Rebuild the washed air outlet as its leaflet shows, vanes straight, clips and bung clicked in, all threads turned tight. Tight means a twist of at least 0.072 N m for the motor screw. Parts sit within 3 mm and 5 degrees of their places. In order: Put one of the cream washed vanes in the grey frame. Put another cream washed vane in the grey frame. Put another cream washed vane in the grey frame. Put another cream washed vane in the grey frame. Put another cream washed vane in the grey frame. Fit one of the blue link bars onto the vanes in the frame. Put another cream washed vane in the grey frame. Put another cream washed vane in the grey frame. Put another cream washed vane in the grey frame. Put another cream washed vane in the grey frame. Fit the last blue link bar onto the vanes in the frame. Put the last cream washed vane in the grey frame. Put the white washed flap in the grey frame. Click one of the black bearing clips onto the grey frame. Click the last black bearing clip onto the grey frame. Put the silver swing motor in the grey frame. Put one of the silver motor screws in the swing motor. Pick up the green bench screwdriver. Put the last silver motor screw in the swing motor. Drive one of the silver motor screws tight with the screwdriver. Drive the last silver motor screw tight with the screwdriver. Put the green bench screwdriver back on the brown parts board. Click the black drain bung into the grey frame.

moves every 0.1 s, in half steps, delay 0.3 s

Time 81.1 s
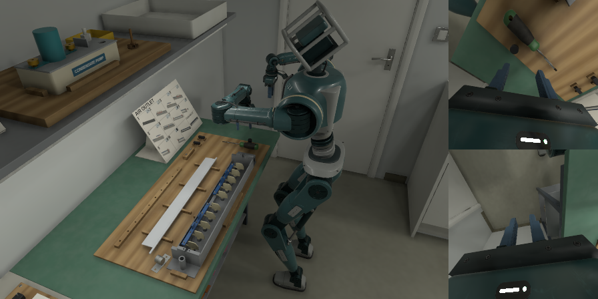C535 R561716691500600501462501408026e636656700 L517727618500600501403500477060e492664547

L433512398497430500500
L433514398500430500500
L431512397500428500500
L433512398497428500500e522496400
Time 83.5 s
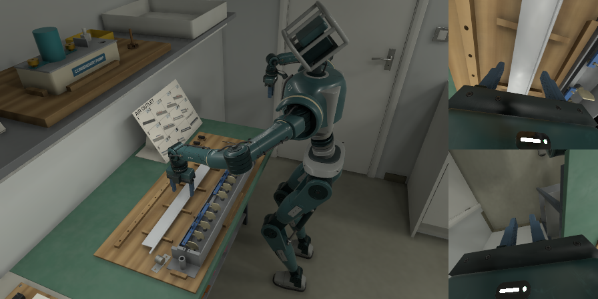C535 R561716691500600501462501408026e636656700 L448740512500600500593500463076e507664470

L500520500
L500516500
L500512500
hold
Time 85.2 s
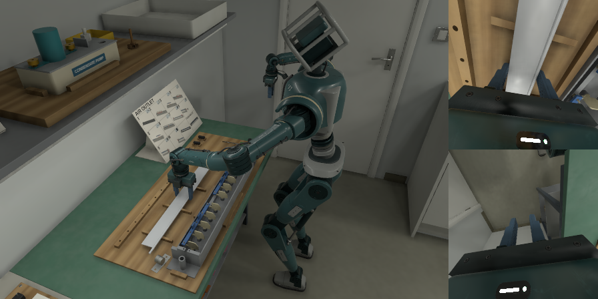C535 R561716691500600501462501408026e636656700 L449746512499600499593501463057e506666471

L500474500
L500446500
L498424499
L504416498500506500500
L513426495500528500500
L526444491501552498500e522478476
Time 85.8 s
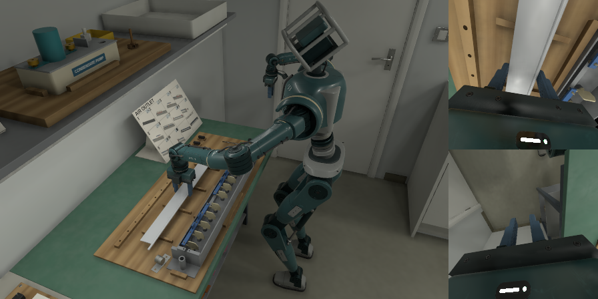C535 R561716691500600501462501408026e636656700 L449738512499600499593501463057e507664470

L533466489500564497500e525482476
L534482487498568499500
L535494488498568499500
L537498487501568498500
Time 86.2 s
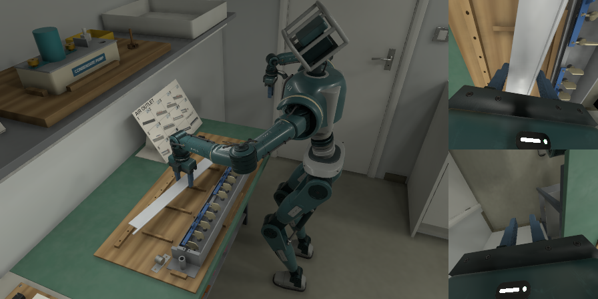C535 R561716691500600501462501408026e636656700 L452724511499600500580501440057e511660466

L535500486501568498500
L534500487498570499500
L535500488498570499500
L535498488501568498500
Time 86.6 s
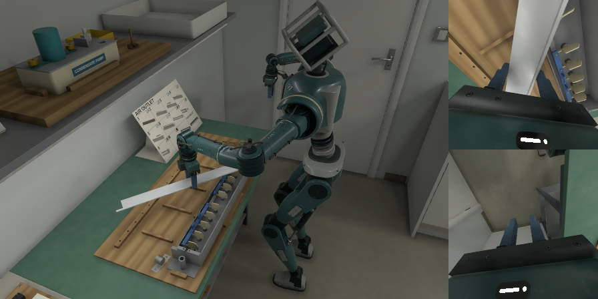C535 R561716691500600501462501408026e636656700 L460723508499600500539501408057e517659461

L535498486501568498500
L535500486500570500500
L535500488500570500500
L535498488498568499500
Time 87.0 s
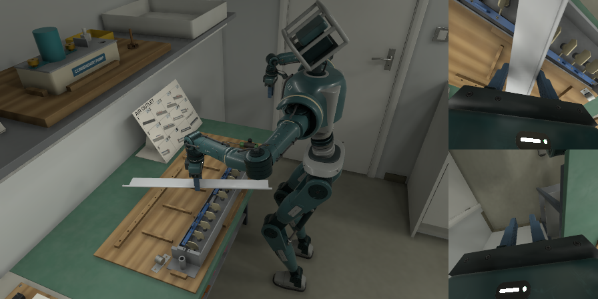C535 R561716691500600501462501408026e636656700 L469723505500600500481500402057e524658455

L535498488498568499500
L534500487500568500500
L534500487500568500500
L537498487500568500500
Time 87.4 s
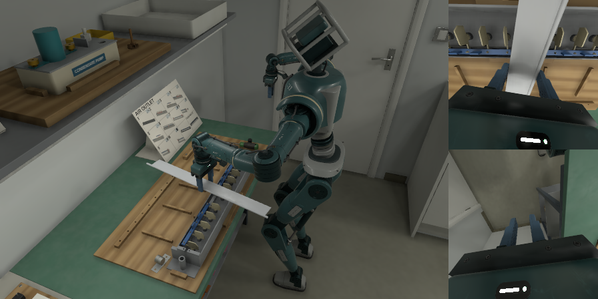C535 R561716691500600501462501408026e636656700 L476723503500600499434500425057e530658452

L535498488500570500500
L534500487500570500500e534502487
Re500506500 L534500487500568500500e535504488
L535502488500568500500e534498487
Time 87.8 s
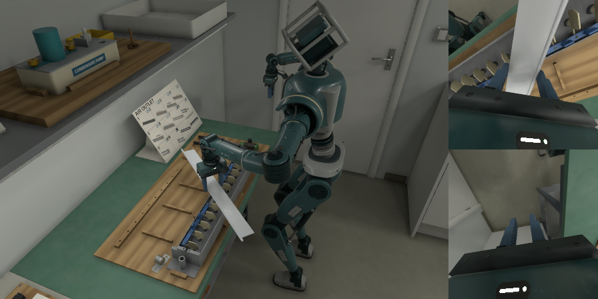C535 R561716691500600501462501408026e636656700 L483723500499600500408499462057e536657449

L534510487500566500500e531494491
L530522489500560500500e527498490
L519530494500536500500
L508532499500514500500
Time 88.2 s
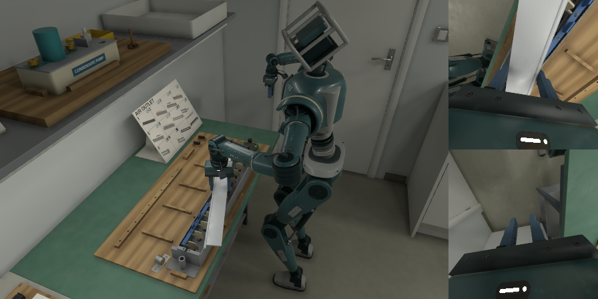C535 R561716691500600501462501408026e636656700 L490723498499600500401499514057e543656447

L503520500
L500506500
L500500500500500500500
hold
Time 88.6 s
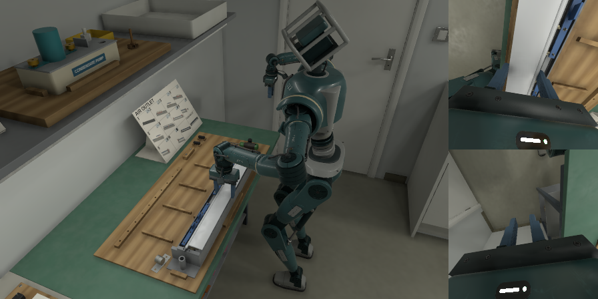C535 R561716691500600501462501408026e636656700 L494730496499600500407499536057e546656446

L500498500
hold
L500498500500502500500
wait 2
L500500500
L501504498
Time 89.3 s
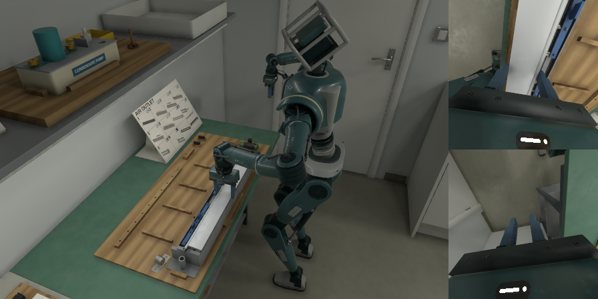C535 R561716691500600501462501408026e636656700 L494730496499600500407500537057e546656446

L501508498503500500500
L500510500
L500510500
L500510500
L500510500
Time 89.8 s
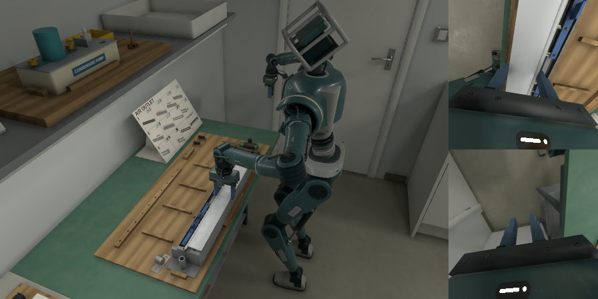C535 R561716691500600501462501408026e636656700 L494731496499600500407499537057e546656446

L500510500
L500510500
L500508500
hold
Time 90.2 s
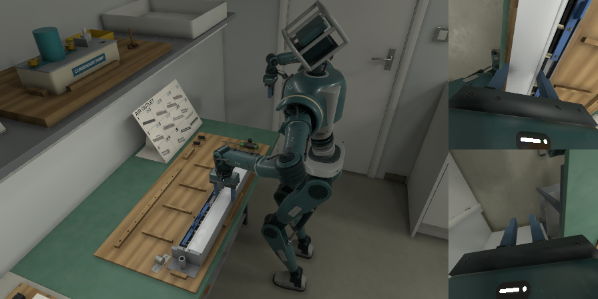C535 R561716691500600501462501408026e636656700 L494733496500600501407499537057e546656446

hold
L500504500500500500512
hold
L500502500
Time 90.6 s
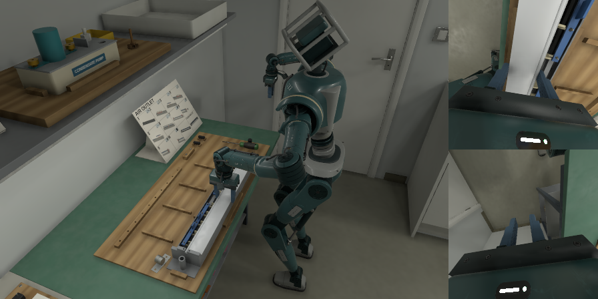C535 R561716691500600501462501408026e636656700 L494735496500600501407500537057e545656446

hold
hold
hold
L500476500
L498452506500498500500
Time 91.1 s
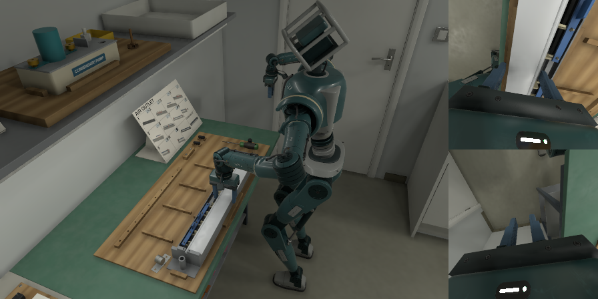C535 R561716691500600501462501408026e636656700 L494735496500600501407500537069e545656446

L489442529500488500500
L482448556500478500460
L471468585498468499460
L464490605498460499461
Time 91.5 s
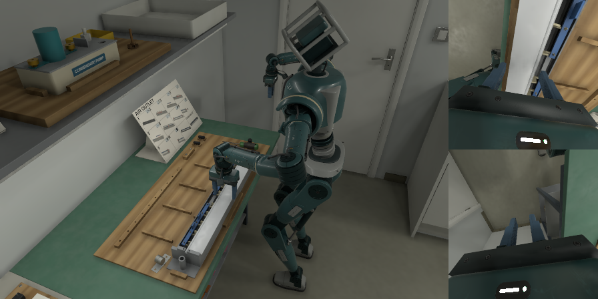C535 R562716691500600501462501408026e636656700 L493727499499600501406499533069e545656446

L463500614500458500500
L465500615500456500500
L463500614500456500500e397504579
L462500615502456501500
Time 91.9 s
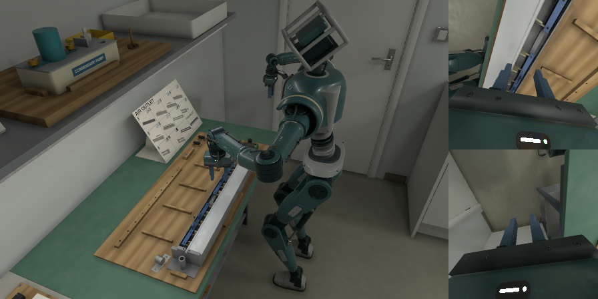C535 R561716691500600501462501408026e636656700 L486723520500600500400500507038e524659455

L462500615502456501500
L465500615500456500500
L463500614500456500500
L463500614502456501500
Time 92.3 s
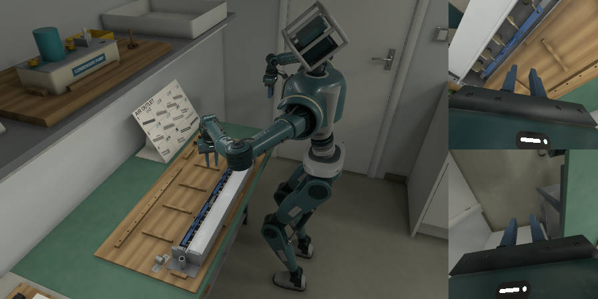C535 R561716691500600501462501408026e636656700 L478723545500600500403500474026e503660474

L463500614500456503500
L462500615500456503500e465500615
L462500615502456501500
L460500614502456501500
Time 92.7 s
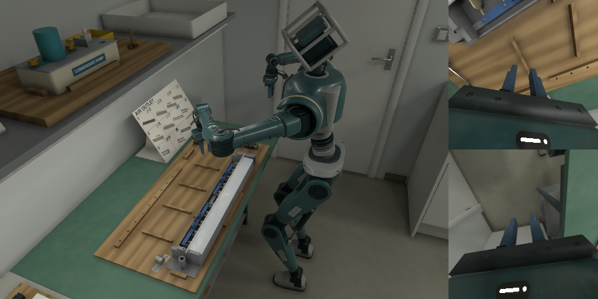C535 R561716691500600501462501408026e636656700 L471723566500600500415500448026e493662491

L461500612500458500500
L461502612500458500500
L464510609502458501500
L466522599500462503500
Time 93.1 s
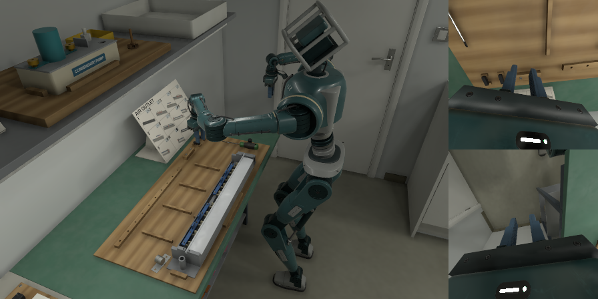C535 R561716691500600501462501408026e636656700 L462723594500600500439500421026e487663524

L475552566500474503500
L488580531
L493576507502496501500
L496554499
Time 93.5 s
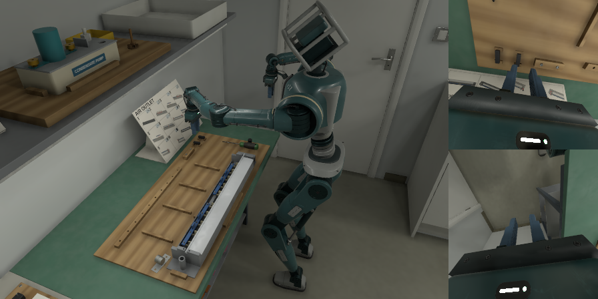C535 R562716691500600501462501408026e636656700 L455728614501600499462500408026e493666550

L497526498e503504500
L498510499e500498500
hold
hold
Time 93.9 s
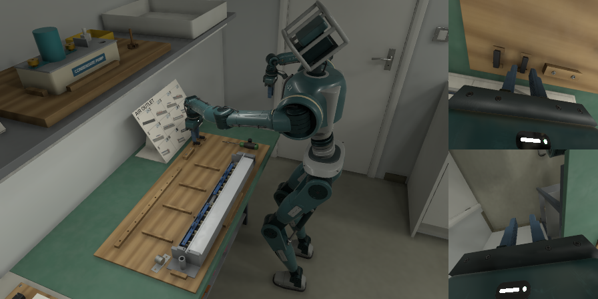C535 R561716691500600501462501408026e636656700 L455740615501600500463500407026e496672554

hold
L501512498500500503500
L502524497
L502526497
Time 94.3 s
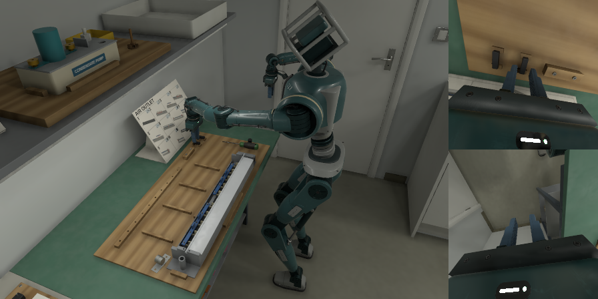C535 R561716691500600501462501408026e636656700 L455741615500600500463500407026e496672554

L501518498
L500510500
L500504500
hold
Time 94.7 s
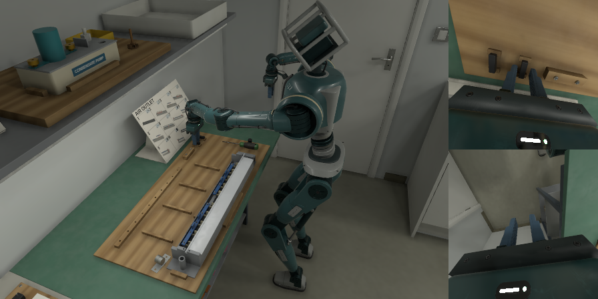C535 R561716691500600501462501408026e636656700 L455745615499600500463500407026e496674553

L500500500500500500474
hold
hold
hold
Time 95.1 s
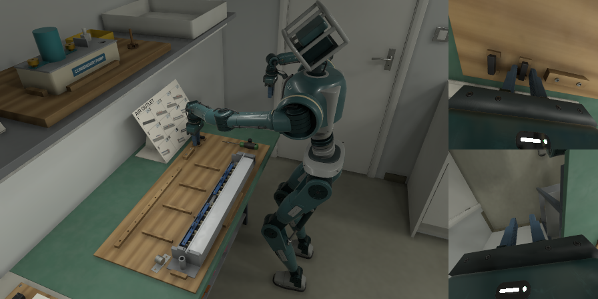C535 R561716691500600501462501408026e636656700 L455746615499600500463500407026e496674553

hold
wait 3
L500472500
L500442500
L500414497
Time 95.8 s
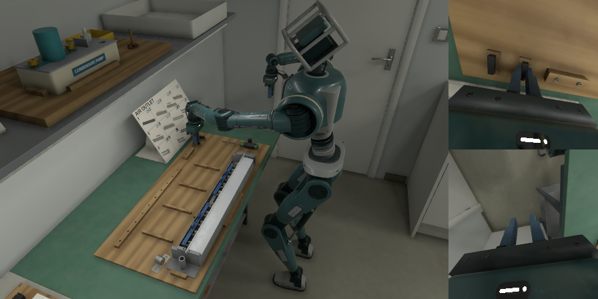C535 R561716691500600501462501408026e636656700 L455746615499600500463500407011e496674554

L501404498
L500418500500500500500e490454486
L502446501e495468497
L500474500e498482499
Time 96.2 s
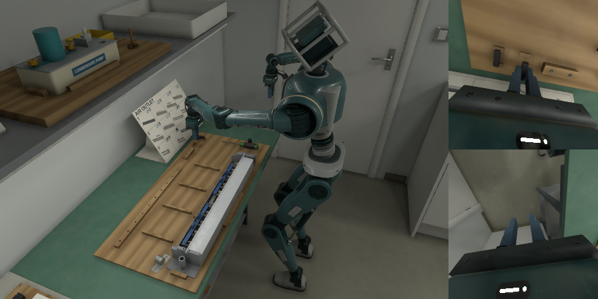C535 R561716691500600501462501408026e636656700 L455735615499600500463500407011e494669551

hold
hold
hold
B500501500
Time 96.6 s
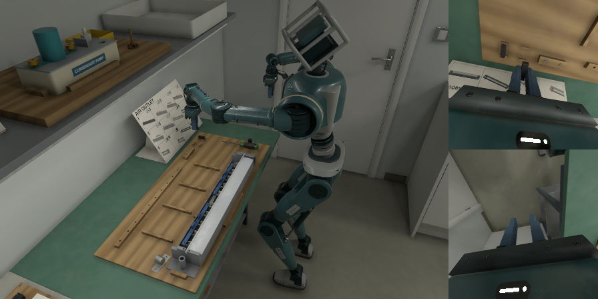C535 R561716691500600501462501408026e636656700 L455722615499600501463500407011e492662549

B500505500
B500513500
L500500497 B500521500
B500527500
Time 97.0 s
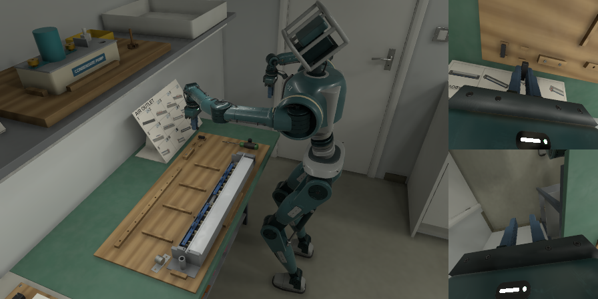C535 R561716691500600501462501408026e636656700 L455722615499600501463500407011e492662549

B500528500
B500525500
B500519500
B501511500
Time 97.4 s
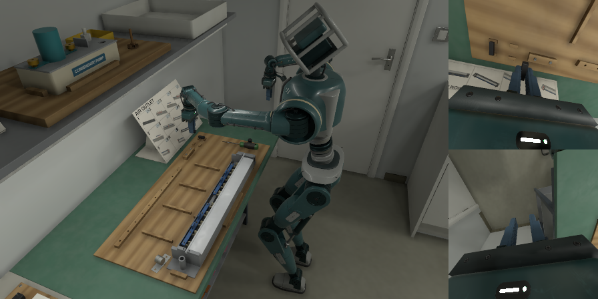C535 R557716680500600501462501408026e632656690 L451722604499600501463500407011e488662539

hold
hold
hold
hold
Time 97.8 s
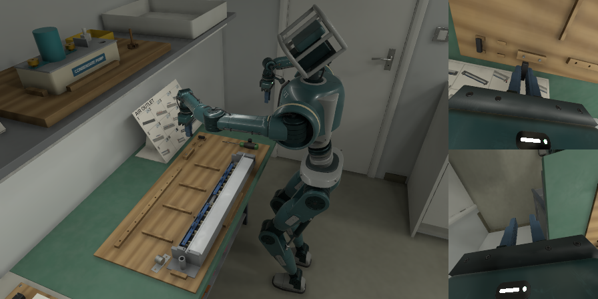C535 R555716675500600501462501408026e629656685 L449722599499600501463500407011e486662533

hold
hold
hold
R489502495 L501500474
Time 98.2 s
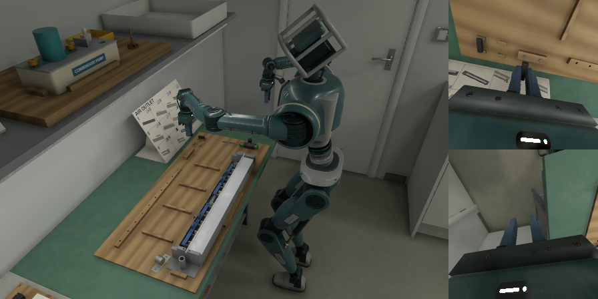C535 R555716676500600501462501408026e629656685 L449722599499600501463500407011e486662534

R475506487 L502502445
R459510478 L503502414
R445514473 L505502393
R436518469 L507502380e488498376
R431518465 L507504377e500496377
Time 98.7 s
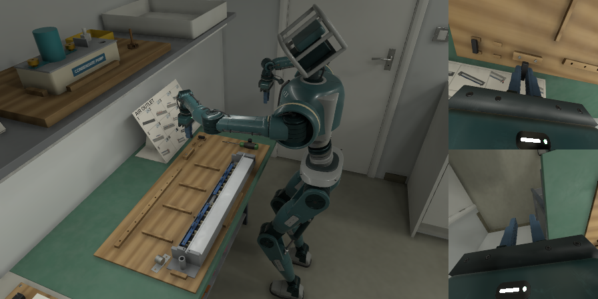C535 R553716674500600501462501408026e626657686 L449722594498600501463500407011e484662527

R428518466 L507504377e508496385
R427518465 L508504375e518498390
R427518465 L508502375e528496389
R430518464 L507502377500500497500e535496397
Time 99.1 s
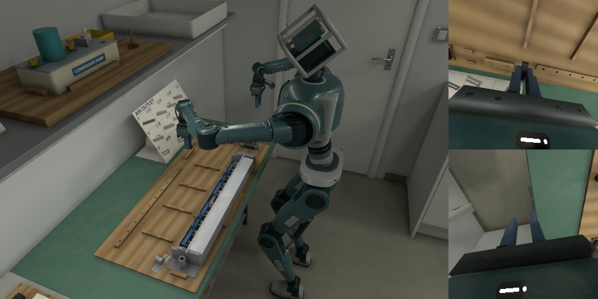C535 R538720667500600501462501408026e606664690 L450722566498600501463500407011e482662494

R430520464 L507504377e542492400
R428520466 L507504377
R428518466 L507502377
R427516465500500503500 L506500379
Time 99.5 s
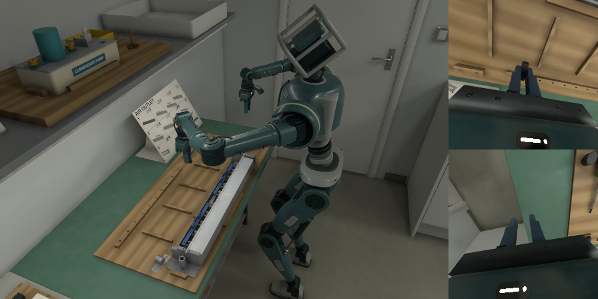C535 R524724660501600501462501408026e593667689 L452723543498600501463500407011e487661476

R428518463 L506504379
R428520463e430508467 L506504379
R427518465499498502500 L506502379
R428518466 L507502377
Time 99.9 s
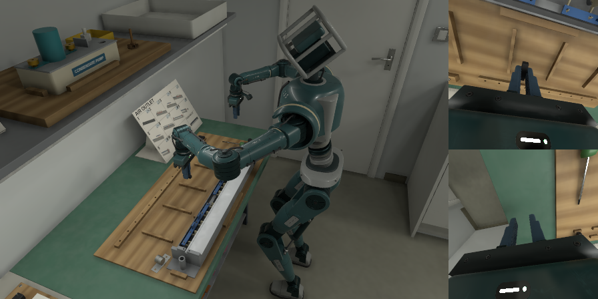C535 R508728653500600501462501408026e576672685 L454723517499600501463500407011e499660456

R428520466 L507504377
R427518465 L506504379
R428518466 L506504379498500499500
R430518464 L506504379
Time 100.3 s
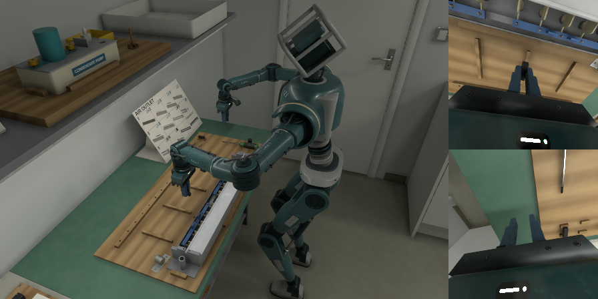C535 R493732645500600500462500407026e561675677 L455724490499600501463500407011e513659443

R430518464 L506502379
R431518465 L506502379
R439516471 L505502383
R450512477 L505502393
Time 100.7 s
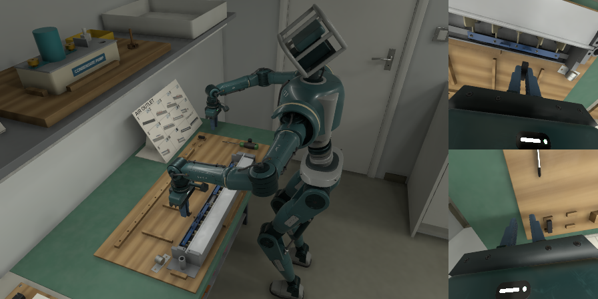C535 R477736637500600500462500407026e547676665 L457725464500600500463500407011e525658436

R464508484500500503500 L505502420
R478506489 L502502450
L499500477
hold
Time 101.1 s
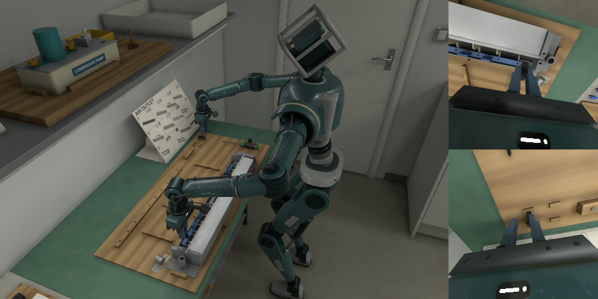C535 R464740631500600500462500407026e536677651 L458725439500600500463500407011e532656433

hold
L502500501
hold
hold
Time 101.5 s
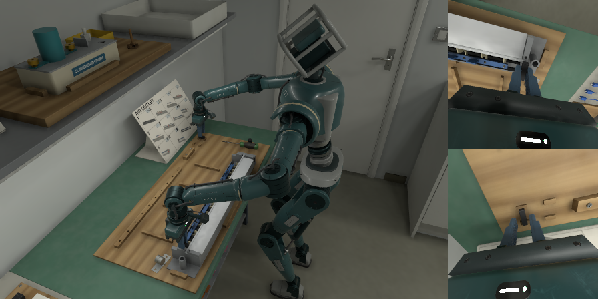C535 R462740629499600500462500407026e534677647 L458726432500600500463500407011e532656433

hold
R498502499 L501502498
R497506500 L504504498
R497508500 L507506497
R498508499 L507506497e505504496
R498510499 L505506496e505506496
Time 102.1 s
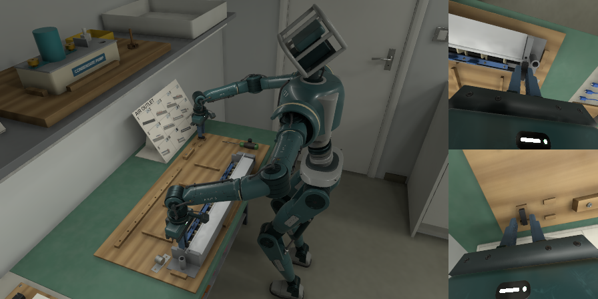C535 R461740630499600500462500407026e534677647 L459726432500600500463500407011e532656433

R500510500 L505506496e504502498
R500508500 L505506496e502500497
R502510501 L503508500e498500499
R500510500 L500510500e497500500
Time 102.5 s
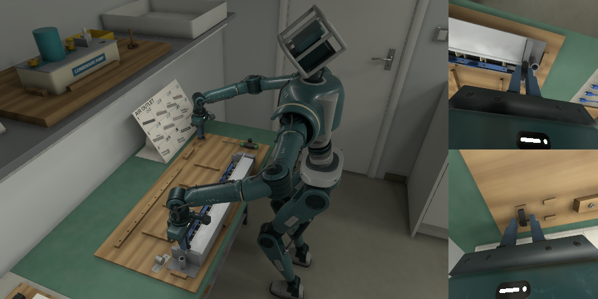C535 R461742629499600500462500407026e534678646 L460727431500600500463500407011e534657433

R500510500 L500510500e496500499
R500508500 L500508500e497502500
hold
hold
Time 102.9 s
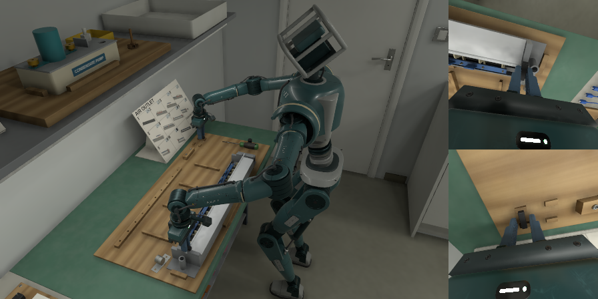C535 R461744629499600500462500407026e534678646 L460729431500600500463500407011e534657433

R500498500500500500474
hold
hold
hold
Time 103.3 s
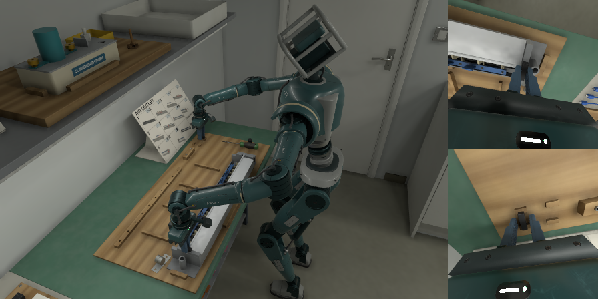C535 R461745629499600500462500407026e534679645 L460730431500600500463500407011e533657433

hold
hold
hold
hold
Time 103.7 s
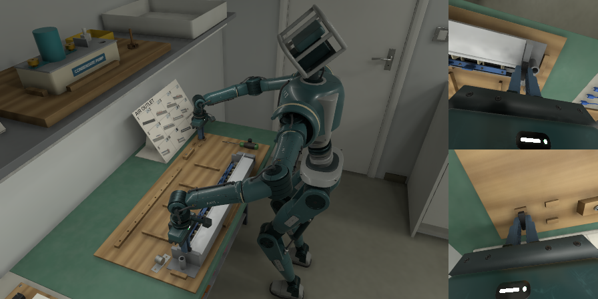C535 R461745629499600500462500407011e534679645 L460730431500600500463500407011e533657433

L500506500
L500510500
L500514500
L500518500
L500522500
L500526500
hold
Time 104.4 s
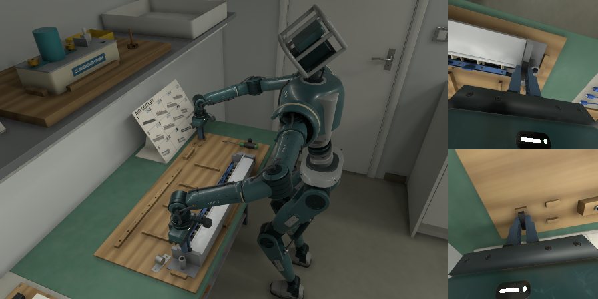C535 R461745630499600500462500407011e534679645 L460730431499600500463499407011e533657433

hold
L502514501
L503504500
L502502501
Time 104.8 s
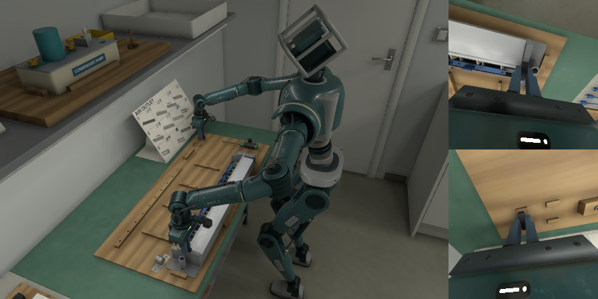C535 R461745630499600500462499407011e534679645 L460730431499600500463499407011e533657433

hold
hold
L500502500501500498510
hold
hold
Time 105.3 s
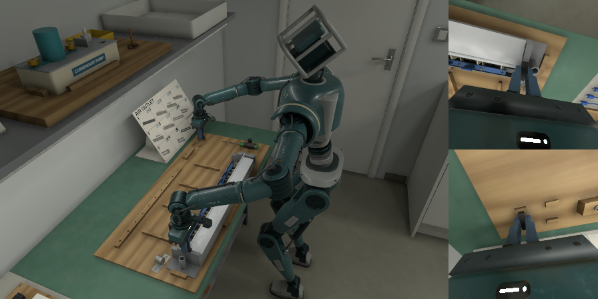C535 R461745629499600500462500407011e534679646 L460730431499600500463499407011e534657433

hold
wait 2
R500488500 L494484501500480500500
R500474500 L487470501500456500525
R500454500 L478474499500430500500
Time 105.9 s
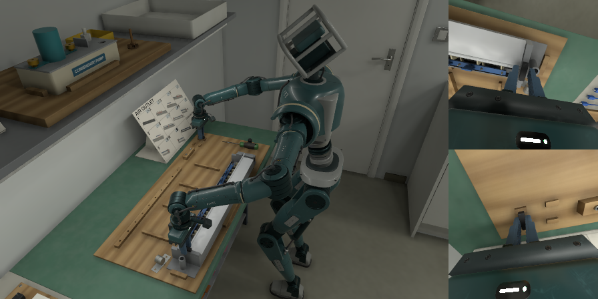C535 R461745629499600500462500407011e534679646 L460730431500600500463500407021e533657433

R502440497 L474486499500410500500
R510426485 L473494500498402499500
R527426470 L471498499500400500500
R547450448 L471500499500400500500
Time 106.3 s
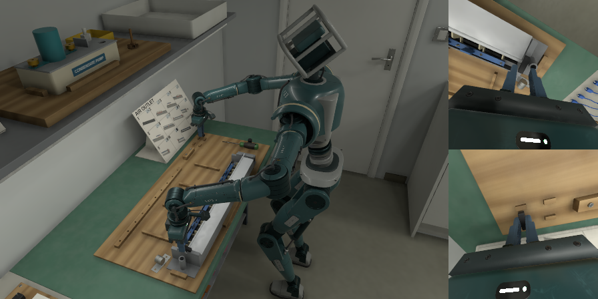C535 R461740630499600500462500407011e534676647 L458726431499600500493500400030e532657433

R565482426 L473500500500400500500
R573498415500500497500 L473500500500400500500
R575500413 L471500499500400500500
R575502413 L470500501500402500500e471502516
